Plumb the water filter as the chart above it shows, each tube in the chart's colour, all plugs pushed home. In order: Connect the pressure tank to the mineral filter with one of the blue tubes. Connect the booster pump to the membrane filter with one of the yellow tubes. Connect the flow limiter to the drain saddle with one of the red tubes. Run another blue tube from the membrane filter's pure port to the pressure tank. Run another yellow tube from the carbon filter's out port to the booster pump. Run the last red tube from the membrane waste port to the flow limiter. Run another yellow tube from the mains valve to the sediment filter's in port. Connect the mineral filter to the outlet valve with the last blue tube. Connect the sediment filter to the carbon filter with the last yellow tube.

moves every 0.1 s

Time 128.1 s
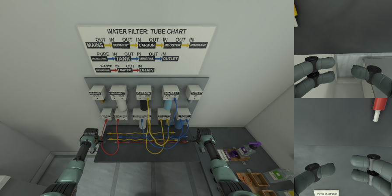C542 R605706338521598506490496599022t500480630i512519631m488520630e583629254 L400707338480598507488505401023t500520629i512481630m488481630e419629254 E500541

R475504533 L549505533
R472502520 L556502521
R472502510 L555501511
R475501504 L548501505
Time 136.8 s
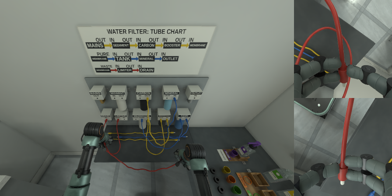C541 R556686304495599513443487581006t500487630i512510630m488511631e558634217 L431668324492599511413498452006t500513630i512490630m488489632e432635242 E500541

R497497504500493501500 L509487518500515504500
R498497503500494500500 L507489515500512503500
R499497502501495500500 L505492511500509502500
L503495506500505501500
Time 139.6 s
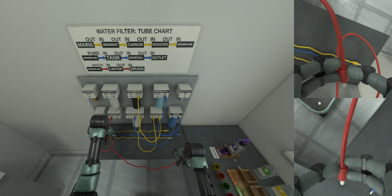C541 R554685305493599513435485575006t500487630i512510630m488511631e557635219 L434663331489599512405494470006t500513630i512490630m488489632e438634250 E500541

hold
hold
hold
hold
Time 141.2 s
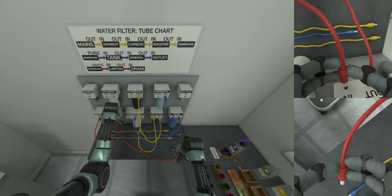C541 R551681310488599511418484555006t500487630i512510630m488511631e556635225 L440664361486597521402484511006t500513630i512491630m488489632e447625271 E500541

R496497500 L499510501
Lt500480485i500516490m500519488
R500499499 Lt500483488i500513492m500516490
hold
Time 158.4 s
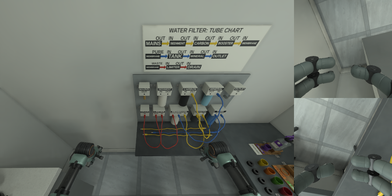C541 R607695309518598510460498592023t500479629i512520630m488519630e598625224 L408697313486598515466510407022t500520630i512481631m488481631e413631225 E500541

L501499499
hold
hold
B501497500
B503489500
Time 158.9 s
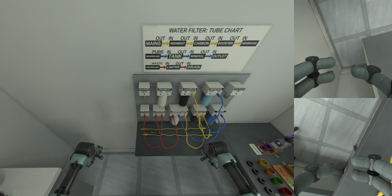C541 R607695309518598510460498592023t500479629i512520630m488519630e599625224 L408697313486598515466510407022t500520630i512481631m488481631e414631225 E500541

B507477500
B510465500
B513456500
B515447500
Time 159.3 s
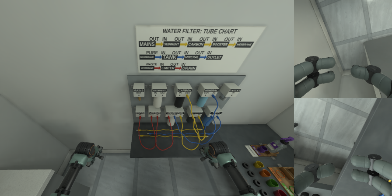C541 R608694309519598510460498592023t500479629i512520630m488519630e600625225 L409697313486598515466510407022t500520630i512481631m488481631e416631225 E500541

B517442500
B519438500
B519437500
B518439500
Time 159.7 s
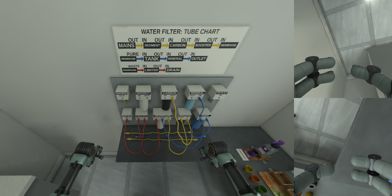C541 R607695309518598510460498592023t500479629i512520630m488519630e598625224 L408697313486598515466510407022t500520630i512481631m488481631e414631225 E500541

B517442500
R499498498 B516448500
B513456500
B510465500
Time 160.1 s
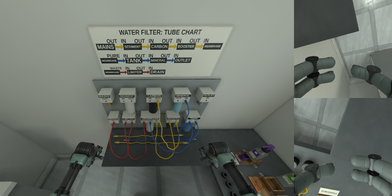C541 R606695309518598510460498592023t500479629i512520630m488519630e597625224 L407697313485598515466509407022t500520630i512481631m488481631e412631224 E500541

B507476500
B503488500
hold
hold
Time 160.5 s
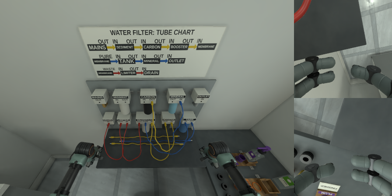C541 R606695308518598510460498592023t500479629i512520630m488519630e597625224 L407697313485598515466509407022t500520630i512481631m488481631e412631224 E500541

hold
hold
hold
hold
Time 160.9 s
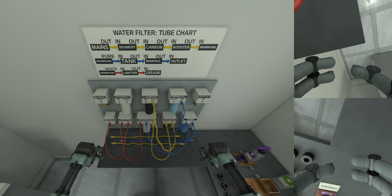C541 R607694309518598510460498592023t500479629i512520630m488519630e599625224 L408697313486598515466510407022t500520630i512481631m488481631e414631225 E500541

hold
hold
hold
R500499499500501500500
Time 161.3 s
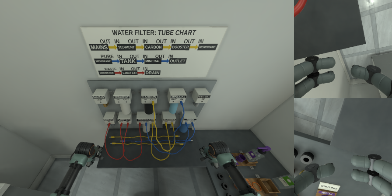C541 R607694309518598510460498592023t500479629i512520630m488519630e599625224 L408697313486598515466510407022t500520630i512481631m488481631e414631225 E500541

R504504498500504500500 L496502497499497500500
R510508497501508500500 L492505494499495501500
R515511494502512500500 L488508489499492502500
R519513492502515500500 L485510486498490502500
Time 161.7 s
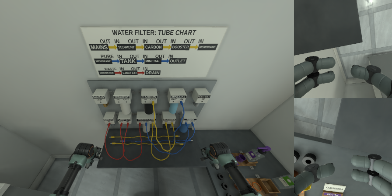C541 R610698308519598509471497596023t500479629i512520630m488519630e599625224 L405699310483598513472508404022t500520630i512481631m488481631e412630224 E500541

R519515505501516500500 L484512499498489502500
R516515523501514500500 L486512518498490502500
R509512538501509499500 L493510538499494501500
R501508546500504499500 L499508549
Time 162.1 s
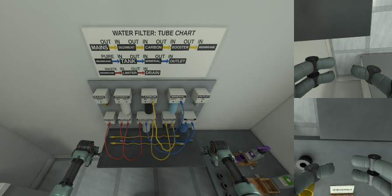C541 R617704316521598507490495599023t500479629i512520630m488519630e596627236 L399705318480598508486505401022t500520630i512481631m488481631e415631236 E500541

R490506547 L507506552500499500500
R480504543 L513504548
R468503534 L521503539
R459502526 L527502529
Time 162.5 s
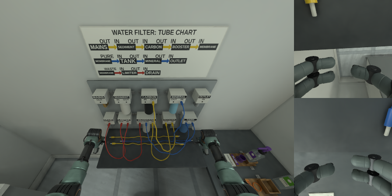C542 R609707334521598506491496600023t500479629i512520630m488519630e585628254 L405707337480598507486504401022t500520630i512481631m488481631e424630255 E500541

R453502518 L531502520
R452502511501501500500 L531502513
R455502506 L529502507
R462500503 L525501503
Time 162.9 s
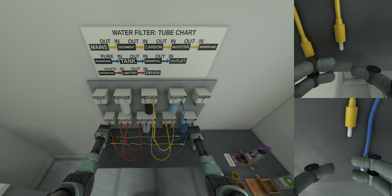C541 R590708340521598506492495600023t500479629i512520630m488519630e571630260 L418709344480598507486505401022t500520630i512481631m488481631e433629263 E500541

R470500501 L520500501
R477500500 L516499501
R488500500 L509499500
hold
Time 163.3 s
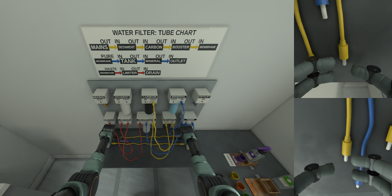C541 R580709341521598507492495600023t500479629i512520630m488519630e565630260 L424709345481598508486506401022t500520630i512481631m488481631e437629264 E500541

hold
R499499499
hold
hold
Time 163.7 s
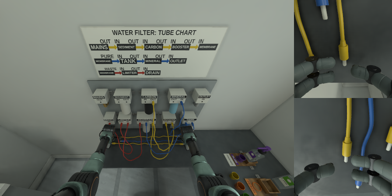C541 R580709341520598507492495600023t500479629i512520630m488519630e565630260 L424709345481598508486506401022t500520630i512481631m488481631e437629263 E500541

hold
hold
hold
hold
hold
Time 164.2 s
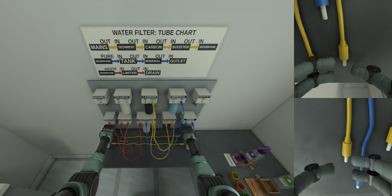C541 R580709341520598507492495600023t500479629i512520630m488519630e565630260 L424709345481598508486506401022t500520630i512481631m488481631e437629263 E500541

R493504503499498498500 L505502499499499502500
R486508506 L510505499
R485509505 L512507500498500502500
R488509501499499499500 L510507500498500502500
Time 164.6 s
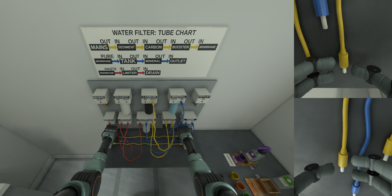C541 R575712343521597507490495599023t500479629i512520630m488519630e562629263 L428711345480598508487505401022t500520630i512481631m488481631e440629265 E500541

R492508497 L507506499
R497507493 L506506498
R499503491 L504505498
R499501491 L502505498
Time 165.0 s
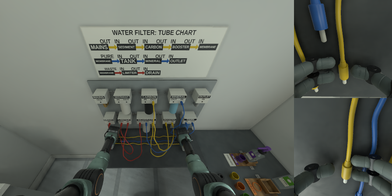C541 R573715341522597507489496599023t500479629i512520630m488519630e560630262 L430714345479598507487504401022t500520630i512481631m488481631e442628266 E500541

R500501495 L500503499
R500502497 L500502499
R500501499
Ri500499501
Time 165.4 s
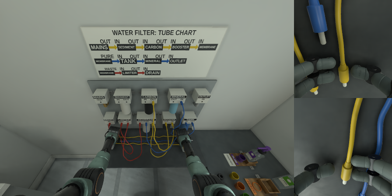C541 R573715340522597507489495599023t500479629i512519630m488519630e560630261 L430715345479597507487505401022t500520630i512482630m488481631e442628267 E500541

hold
Rt500505500i500497501m500496500 Lt500496500i500503501m500504500
Ri500496501 Li500504501m500505500
Ri500496501m500496500 Lt500496500m500505500
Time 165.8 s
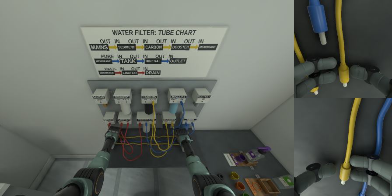C541 R573715340522597507489495599017t500483629i512517630m488517630e560630261 L430715345479597507487505401017t500517630i512484630m488484631e442628267 E500541

Rt500503500i500496501m500496500 Lt500496500i500504501m500505500
Rt500503500i500496501m500496500 Li500504501m500505500
Rt500503500i500496501m500496501 Lt500497500i500504501m500505500
Rt500499500i500496501m500495501 Lt500502500i500504501m500499500
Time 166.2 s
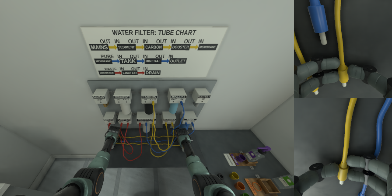C541 R573715340522597507489495599010t500486630i512513630m488513631e560630261 L430715345479597507487505401010t500515630i512488630m488488631e442628267 E500541

Rt500503498i500498499m500497499 Lt500492495i500506498m500507496
Rt500513492i500490495m500490494 Lt500483488i500512493m500514491
Rt500521485i500484490m500484489 Lt500477483i500517489m500519488
Rt500522484i500482489m500482488 Lm500519488
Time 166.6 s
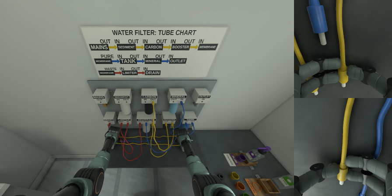C541 R573715340522597507489496599007t500487629i512510629m488511630e560630261 L430715345479597507487504401007t500513629i512490629m488489630e442628267 E500541

hold
Ri500483490 Lm500520488
Rt500522484m500481488 Lt500479484
hold
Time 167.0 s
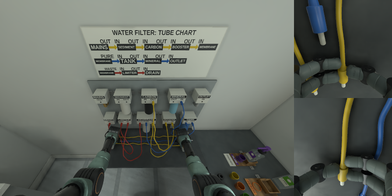C541 R573715340522597507489496599006t500488629i512510629m488511630e560630261 L430715345479597507487504401006t500512629i512490629m488489630e442628267 E500541

hold
hold
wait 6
R500496494 L499496493
R500491488 L499492485
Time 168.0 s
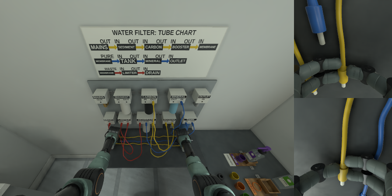C541 R573715338522597506489496599006t500488629i512510629m488512631e560631260 L430715344479598507487504401006t500512629i512490629m488489631e442628265 E500541

R500489478t500521484i500483490m500481488 L500489475500499501500t500480485i500516491m500519489
R501490469t500518487i500486492m500484490 L500490465t500483488i500513493m500517491
R501493460t500516489i500487493m500485492 L500493455m500516491
R501495456 L500496450t500481486i500515491m500518489
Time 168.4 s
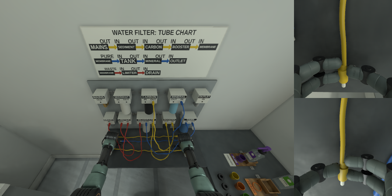C541 R573711327522597506489496599006t500488629i512510630m488512631e560634245 L430711330478597507488504401006t500513629i512490630m488489631e442634249 E500541

R500498452 L500498446499499500500t500483488i500513492m500516490
R500499452 L500498447t500481486i500515491m500518489
R500499452 L500499447
R501497452500499500500 L500498447t500484489i500513493m500515491
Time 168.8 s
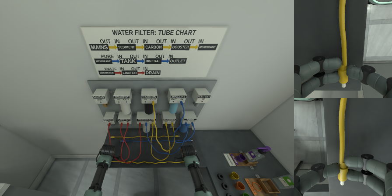C541 R573711306522597506489496599006t500488629i512510630m488512631e560635225 L430711307479597506489504401006t500512629i512490630m488489631e443635226 E500541

R500491453501498500500 L501492450501501500500
R499483456502496500500 L502483455502503500500
R497469469503492500500 L504468468503507500500
R494456484505489500500t500518488i500486492m500484491 L506456484505511500500t500483488m500516491
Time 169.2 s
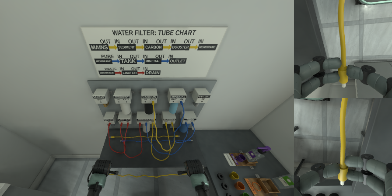C541 R573703290521597511482493598006t500488629i512510630m488512631e560631205 L431703290479597510483507402006t500513629i512490630m488489631e444631206 E500541

R490452496507487501500 L507453500506513500500t500481486i500515491m500518489
R486455503508485503500t500519485i500484490m500482489 L509456513506514499500t500479484i500517489m500520488
R482460509509485504500t500521484i500482489m500481488 L511462522506514499500
R480465512509485505500t500522482m500480487 L512467527506514499500t500482488i500514492m500517491
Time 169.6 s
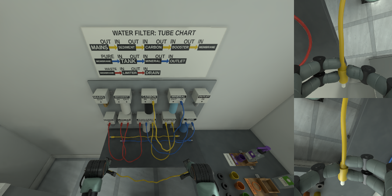C541 R567683290514595526463480591006t500488630i512510630m488512631e557627196 L435684293483596523464516408006t500512629i512490630m488489631e448629201 E500541

R479469514509486506500t500521484m500481488 L512470530506513498500t500484489i500513493m500516491
R478470515509486507500t500518487i500485492m500483490 L512472532506513497500
R477472515509486508500t500517488i500487492m500485491 L512474531506512497500t500483489
R476472516508486508500 L512474531506512497500
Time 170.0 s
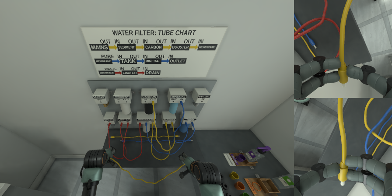C541 R557670297497591540447464577006t500488630i512510630m488512631e555626194 L441672307492594534448525419006t500513629i512490630m488489631e450632209 E500541

R478474516507487507500 L511476525505511497500
R480475515507488507500 L509478521504511497500
R483480512505490506500 L506482515503509497500
R486483509504492505500 L505485511503507497500
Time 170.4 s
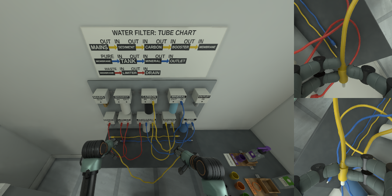C541 R548660303481586547439452563006t500488630i512510630m488512631e556628198 L445663316502592540437532429006t500513630i512490630m488489631e447634217 E500541

R492490505 L503491505
hold
hold
hold
